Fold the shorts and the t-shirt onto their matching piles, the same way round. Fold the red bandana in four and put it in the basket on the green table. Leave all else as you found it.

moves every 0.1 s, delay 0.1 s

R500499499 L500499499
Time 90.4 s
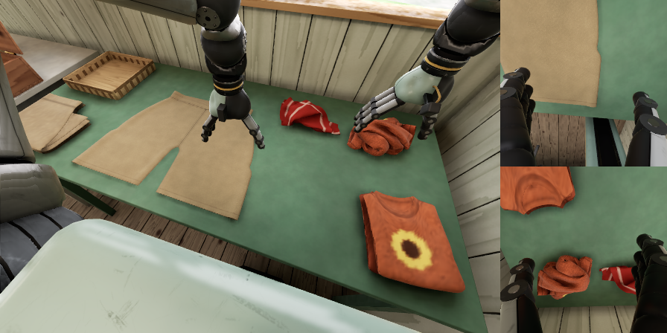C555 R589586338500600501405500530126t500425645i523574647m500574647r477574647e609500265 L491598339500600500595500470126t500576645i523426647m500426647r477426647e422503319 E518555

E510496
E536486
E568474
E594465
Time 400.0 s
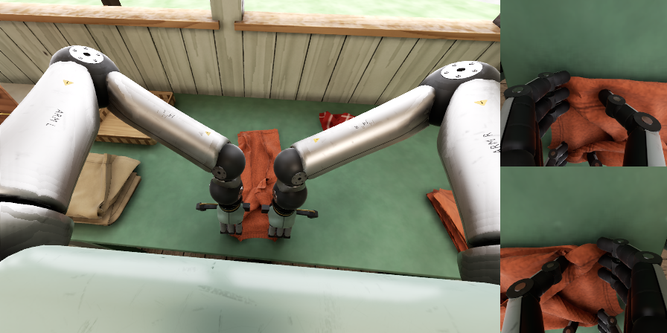C557 R524660296500600502494502400035t500472645i523525647m500525647r477525647e585553314 L488661297501600500506500600036t500528645i523475646m500475646r477475647e431553325 E505557

R500502501t500505500m500495500r500495500 L500502501t500495500m500505500r500505500
Rt500505500i500494500m500495500r500495500 L499501501t500495500i500505500r500505500
R500502500t500505500i500494500m500494500r500495500 L500501501t500495500i500505500m500505500r500505500
R500502500t500505500i500494500m500494500r500495500 L500502501t500495500m500505500r500505500
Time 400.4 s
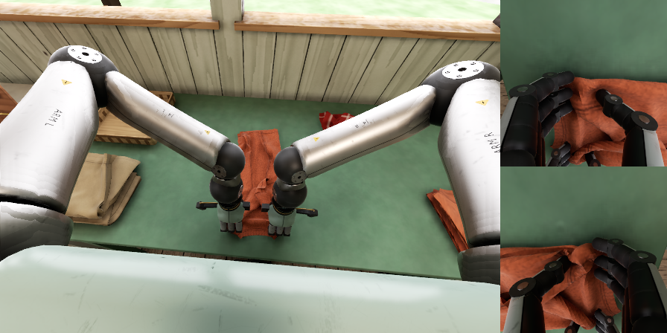C557 R524660297500600501494501400028t500475645i523520647m500521647r477521647e585552314 L488661298501600500506500600029t500525645i523479646m500478646r477480647e431553325 E505557

R501502501t500505500i500494500m500494500r500494500 L500502501t500495500i500505500m500505500r500505500
Rt500505500i500494500m500494500r500494500 Lt500495500i500505500m500505500r500505500
R500502500t500505500i500494500m500494500r500494500 L500502501t500495500i500505500m500505500r500505500
R500502501t500505500i500494499m500493499r500494499 L500501501t500495500i500505500m500505500r500505500
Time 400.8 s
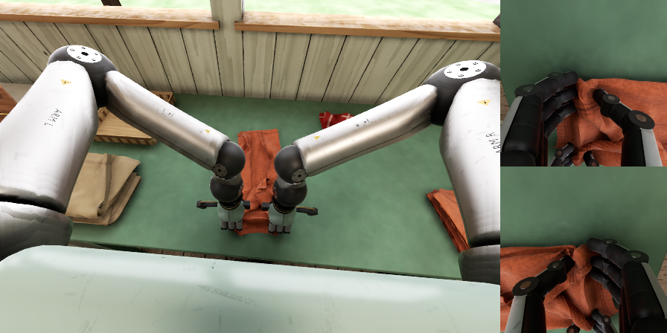C557 R524660298500600501494501400018t500479645i523512647m500515647r477514647e585552314 L489661299501600500506500600021t500521645i523485647m500482647r477486647e430552325 E505557

Rt500499500i500494499m500493499r500494499 L499502501t500494500i500505500m500505500r500505500
R500502500i500494500m500493499r500494500 L499502501t500494500i500505500m500506500r500505500
R500502501t500498500m500493499r500495500 L500502501t500497500i500505500m500506500r500506500
Ri500495500m500493499r500495500 L500502501t500500499i500505500m500506500r500506500
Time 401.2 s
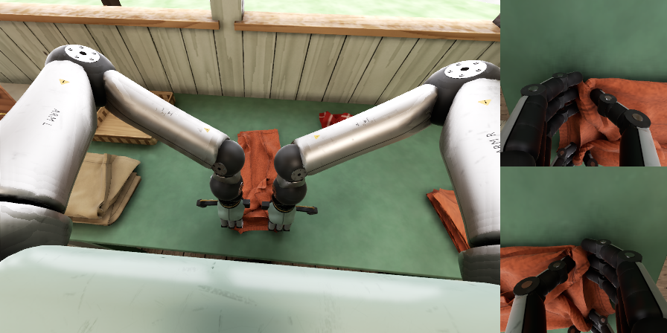C557 R524660298500600501494501400011t500480644i523506647m500510647r477508647e585552314 L488661300501600500506500600014t500517646i523490647m500486647r477491647e430552325 E505557

R501502501i500495500r500494500 Li500505499m500502499r500506499
Rm500493500r500494500 Li500506500r500506499
Li500505500r500506499
Rt500506499i500496498m500495498r500496498 Li500505500
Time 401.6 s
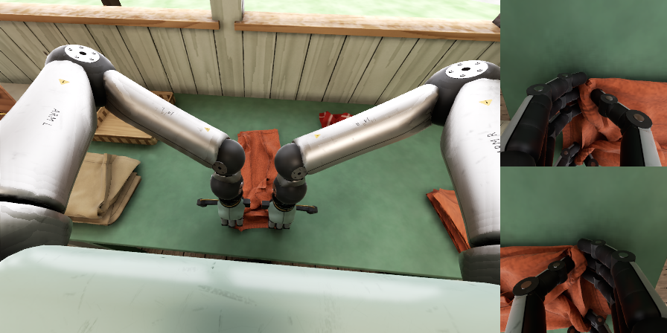C557 R524660299500600501494501400008t500481644i523501647m500506648r477503647e586552314 L489661300501600500506500600013t500518645i523495647m500487647r477495647e430552326 E505557

Rt500517494i500491495m500489494r500492495 Lt500494498i500502498m500504499r500503498
Rt500527488i500486492m500485491r500487492 Lt500483494i500507496m500510497r500508496
Rt500526487m500484491r500488493 Lt500474487i500511493m500515494r500513493
Ri500491495m500483491 Lt500475487i500511494m500515494r500513493
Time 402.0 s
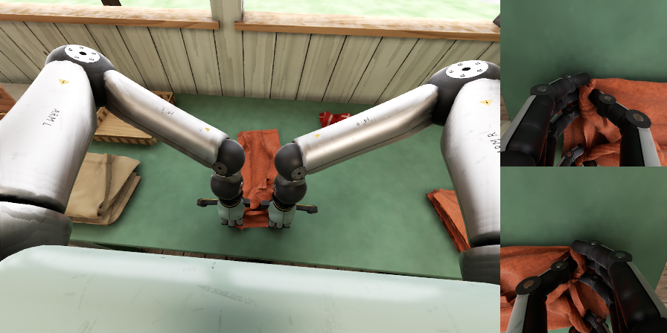C557 R524660299500600501494501400003t500485643i523493643m500506647r477495643e586552313 L489661300501600500506500600006t500513643i523500645m500489646r477500646e430552325 E505557

Rm500481491r500494497 Lt500478488i500509495m500515494r500512494
Ri500496498
Ri500498499 Li500503499
Lm500516493
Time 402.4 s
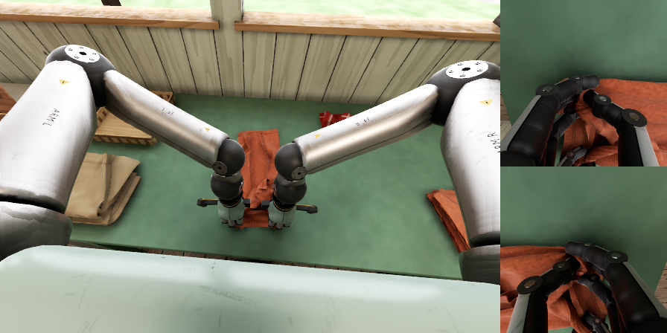C557 R524660299500600501494501400003t500487643i523488640m500507647r477493642e586552313 L489661300501600500506500600002t500508641i523509640m500489646r477502645e430552325 E505557

R500499499 L499498500r500511494
R500495500 L499494501m500517493
R501490502499500500500 L500490502
R501486503t500519490 L500487504
R500484505m500478490r500497499 L500484506500500501500r500511494
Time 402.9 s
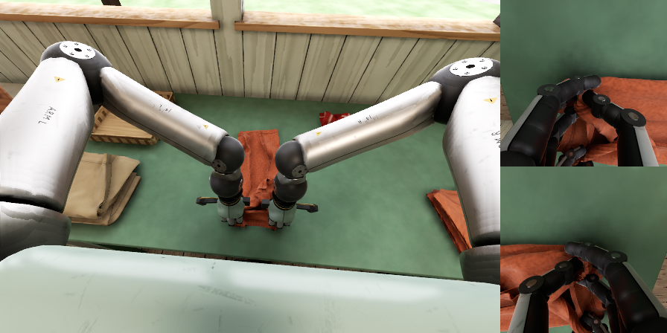C557 R524658299500600500494500400000t500492641i523487640m500509649r477490641e587551313 L489659301501600500506500600001t500507641i523511640m500488647r477502645e429550325 E505557

R500483507 L501483507i500501500
R501484509m500476489 L501484509t500484491
R501485511r500497499 L500485511
R501486512 L500486513t500484491m500519492
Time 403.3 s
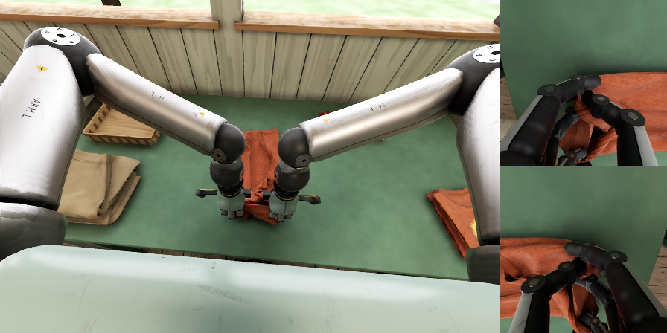C557 R524651302500600500494500400000t500495640i523487640m500511650r477489641e588545312 L489652304500600500506500600000t500505640i523511640m500487647r477504644e428545325 E505557

R500486513 L501486514
R500486515 L501486514t500484491
R501487515 L501486514
R501488515 L500487515t500484491i500501500r500509495
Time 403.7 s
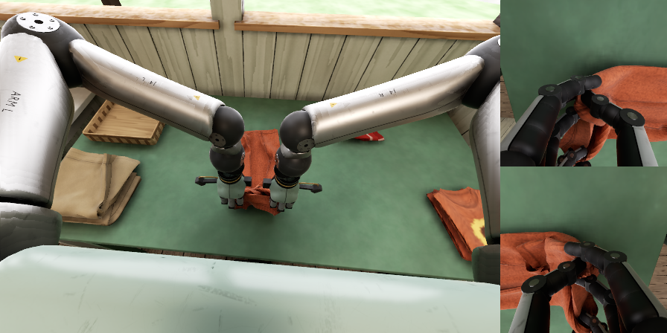C557 R524646308500600500494500400000t500495639i523487640m500511650r477488641e590541311 L489647310500600500506500600000t500505640i523511640m500487647r477505644e426541324 E505557

R501488516 L500487516
R501487516 L501487516m500520492
R501488516 L501488515e499489498
R501488515 L501488515
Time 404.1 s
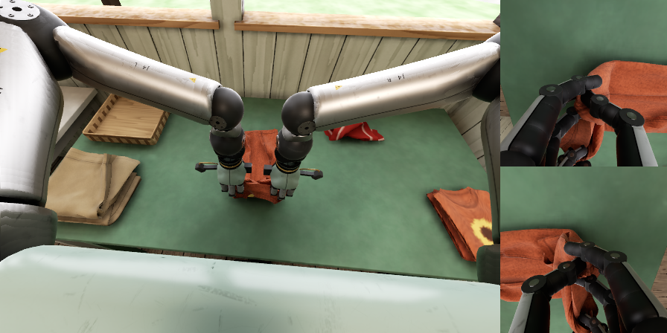C557 R525639316500600499494499400000t500495639i523487639m500511650r477488641e591537310 L489640318500600500506500600000t500505641i523512640m500487648r477506643e424537323 E505557

R501487516e498488498 L501487515
R501487516e498488498 L501486515t500484491
R501486516e498492499 L500486516
R501487515 L500487516
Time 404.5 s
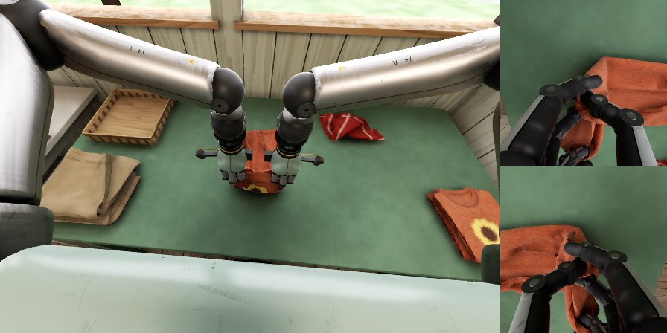C557 R525634323500600499494499400000t500495639i523487639m500511650r477488641e591532309 L490635325500600500506500600000t500504640i523512640m500487648r477507643e423532322 E505557

R501487516 L501487516i500501500m500521491
R501488517 L501488516t500484490
R501489517 L501489516e504489498
R501492516 L501491516e507485497
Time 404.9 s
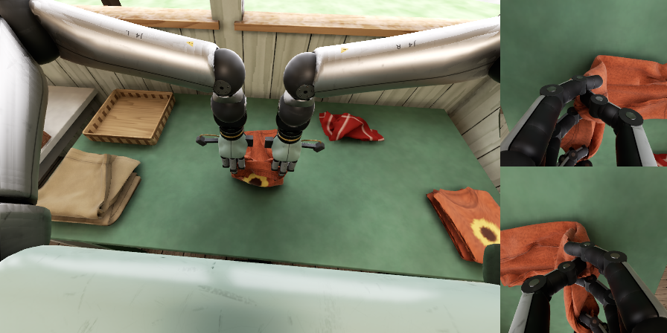C557 R525629331500600499494499400000t500495639i523487639m500511650r477488641e591530309 L490630333500600500506500600000t500504641i523513640m500486648r477507643e424529321 E505557

R501494515 L501493516e507489498
R502497515 L501496515e505496500
R501500516 L501499515
R501503516 L501503516
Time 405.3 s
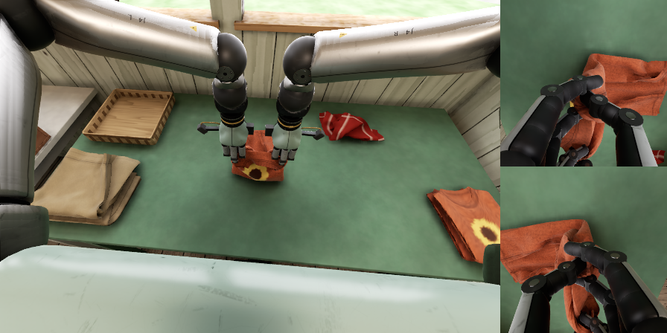C557 R526626338500600499494499400000t500495639i523487639m500511650r477488641e589529309 L490627340499600500506500600000t500504641i523513640m500486648r477507643e426525320 E505557

R501506516 L501506516
R501509515 L501508515
R501511515 L501510516501500499500
R501512515 L501512516
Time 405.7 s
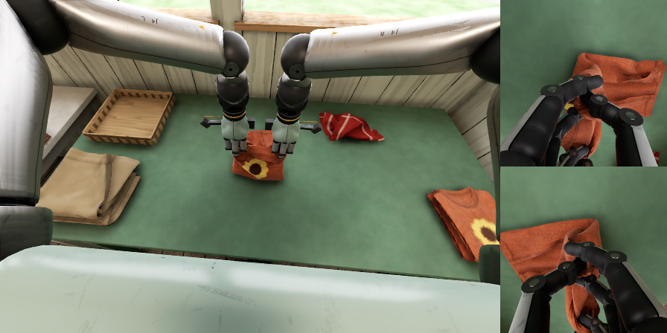C557 R526629345500600499494499400000t500495639i523487639m500511650r477488641e586531310 L491630347499600499506501600000t500504641i523513640m500486648r477507643e429527321 E505557

R501513515 L501513515e508515505
R501514515 L501513514
R501514515 L501514515
R501512514 L501513515
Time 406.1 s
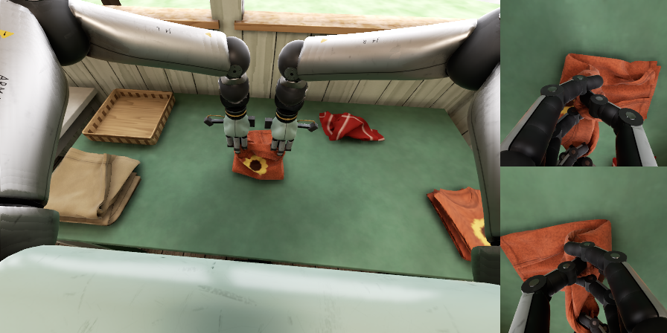C557 R527635353500600499494499400000t500495639i523487639m500511650r477488641e582535312 L491636354500600500506500600000t500504641i523513640m500486648r477507643e432532323 E505557

R501513513 L501513514
R501513513 L501512513
R501512513 L500512512
R501512513 L500512512
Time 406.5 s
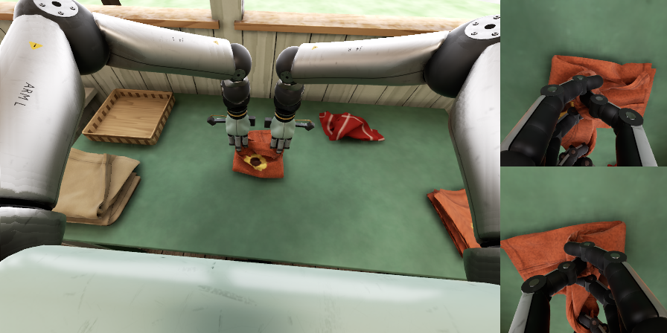C557 R527641359500600499494499400000t500495639i523487639m500511650r477488641e578539314 L492642361500600500506500600000t500504641i523513640m500486648r477507643e436536324 E505557

R501513512 L501512513
R501514512 L501513513
R501514512 L500514512
R501512510 L501512510
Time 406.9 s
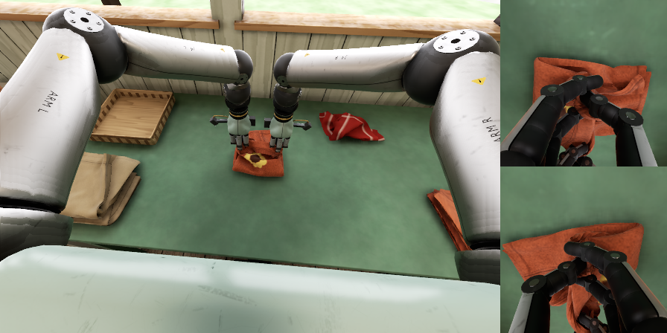C557 R527647365500600499494499400000t500495639i523487639m500511650r477488641e574543315 L492648367500600500506500600000t500504641i523513640m500486648r477507643e440541325 E505557

R501510508 L501510508
R500507506 L500507506
R500505503 L500505503
R500502501 L500502501
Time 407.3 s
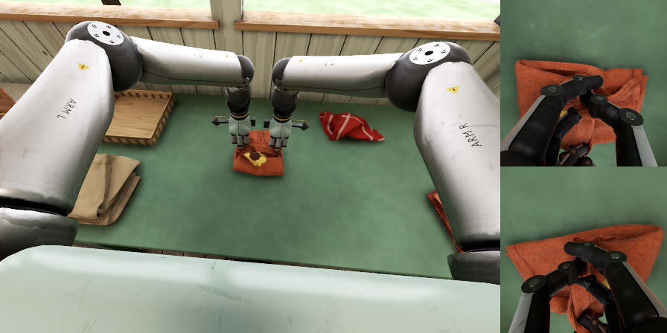C557 R528652369500600499494499400000t500495639i523487639m500511650r477488641e569547316 L492653371500600500506500600000t500504641i523513640m500486648r477507643e444545325 E505557

L499500500
hold
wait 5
L499499499
hold
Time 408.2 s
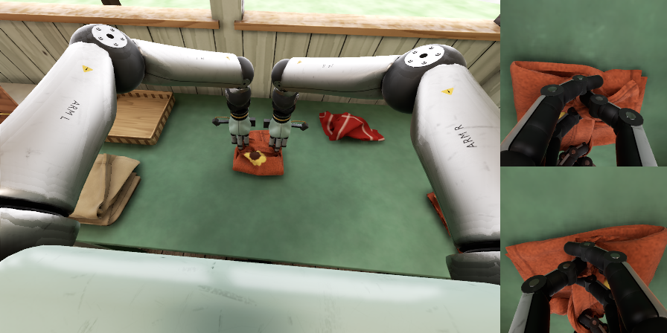C557 R527653370500600499494499400000t500495639i523487639m500511650r477488641e569548316 L492653372500600500506500600000t500504641i523513640m500486648r477507643e444545326 E505557

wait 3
Rt500506497i500508503m500483492r500506502 Lt500492495i500492503m500514494r500498500
Rt500488504i500524507m500504497r500524506 Lt500512502i500476506m500496498r500484503
Rt500471505i500544507m500517498r500537506 Lt500529504i500456507m500484499r500464504
Rt500467505i500538505m500523497r500541504 Lt500532504i500461505m500482499r500467503
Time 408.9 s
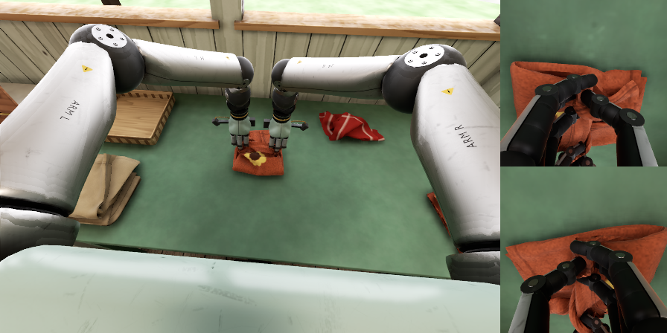C557 R528653370500600499494499400003t500492640i523499644m500512648r477499644e569548316 L492653372500600500506500600004t500507641i523502643m500485647r477500644e444545326 E505557

Rt500471503m500524498r500528501 Lt500530502i500467501m500477499r500475501
Rt500485501i500518500r500517500 Lt500516501m500487500r500483500
Rt500495500i500509499m500506499 Lt500507501i500493500m500494500r500490500
Lt500501500
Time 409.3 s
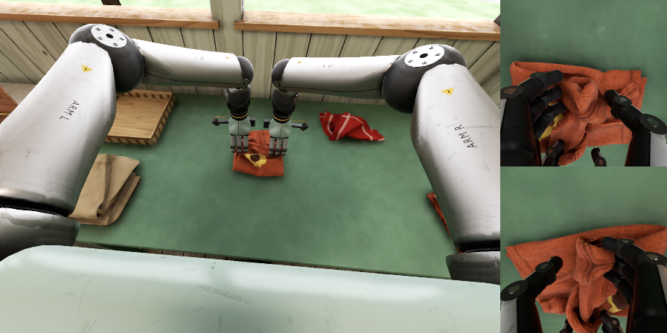C557 R528653370500600499494499400056t500462645i523533647m500536646r477533647e569548316 L492653372500600500506500600056t500537645i523464646m500463647r477469647e444545325 E505557

Ri500501500m500499501 Lm500501500
Li500501500
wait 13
R501499500501500500500t500498500i500502500m500502500r500503500 L500499501501500500500t500502500i500498500m500498500r500498500
R501499502503500499500t500495500i500506500m500505500r500506500 L501499503502500500500t500506500i500494500m500495500r500494500
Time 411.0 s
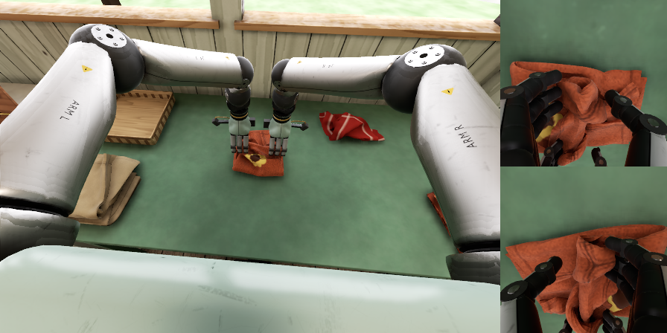C557 R528653370500600499494499400055t500463645i523535647m500536647r477535647e569548316 L492653372500600500506500600055t500537645i523464647m500464647r477465647e444545325 E505557

R501499504505500499500t500491500i500509500m500509500r500509500 L502499505504500500500t500509500i500491500m500492500r500491500
R500499506506500500500t500489500i500511500m500511500r500511500 L502499506506500499500t500512500i500489500m500489500r500489500
R501498509507500500500t500489500i500511500m500511500r500511500 L502498509507501499500t500511500i500489500m500489500r500489500
R501498510507501499500e501497501 L502497511507501499500i500493500
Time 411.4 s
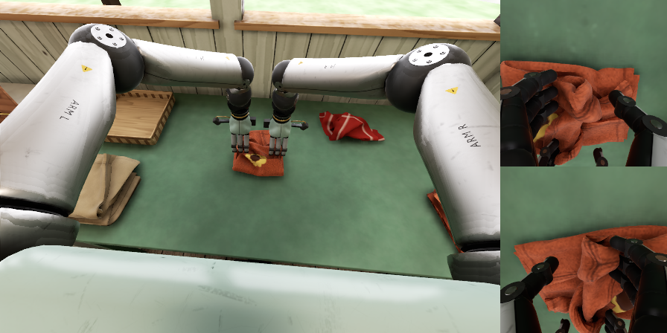C557 R528652372501600506494506400069t500456645i523543647m500543647r477543647e570547316 L493653374500600506506494600069t500544645i523457647m500457647r477457647e443545325 E505557

R501498511508501499500t500495500 L503498512507500499500t500505500m500496500
R501498512508500500500 L502498512507500500500
R501498514507500500500 L502498514508501500500
R501497515507500499500 L502497516507501499500
